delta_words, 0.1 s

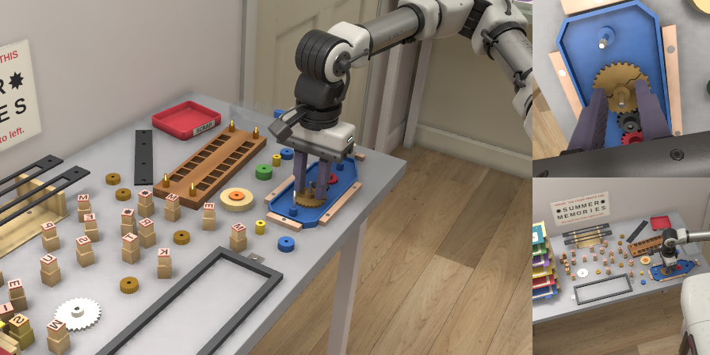R 100 575 894, 0 100 0, -86 0 52, 27. Camera 602, 3 53 85, 100 -5 0

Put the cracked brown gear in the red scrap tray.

R down 6
